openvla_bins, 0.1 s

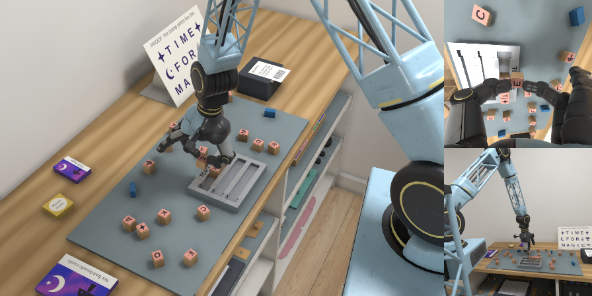R -50 26 1316, -12 66 74, -88 -42 23, 18, tips 0 -24 158, 30 106 170, 0 18 160, -30 106 170. Base. Camera 996, 0 -74 -67

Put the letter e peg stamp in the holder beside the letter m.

132 131 125 129 128 129 6 128 128 128 128 128 128 128 128 128 128 128 128 128 128 128
